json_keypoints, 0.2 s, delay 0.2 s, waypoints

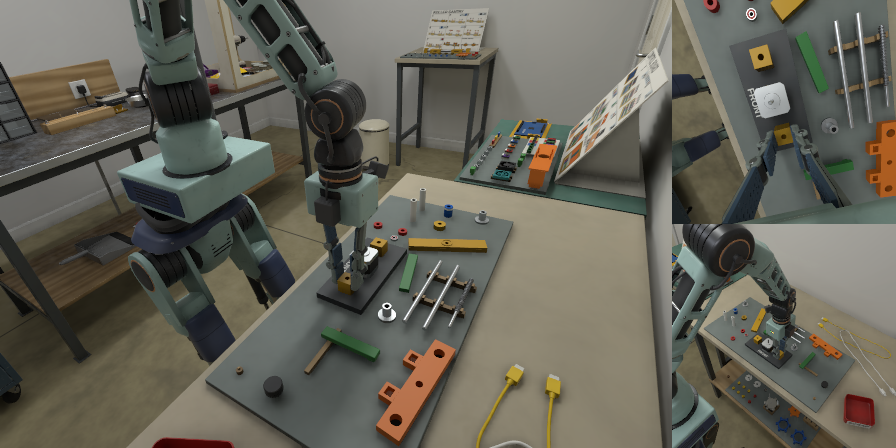R 442 -64 58, 0 0 -100, 100 -1 0, 25. Base. Camera 714 -480 475, -48 70 -53, 85 53 -7
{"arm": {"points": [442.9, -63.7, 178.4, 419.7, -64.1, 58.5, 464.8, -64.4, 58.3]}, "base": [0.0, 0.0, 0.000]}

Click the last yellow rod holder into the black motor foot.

{"arm": {"points": [441.5, -63.0, 178.9, 415.7, -63.9, 58.7, 468.9, -64.6, 59.1]}, "base": [-0.5, -0.3, 0.000]}
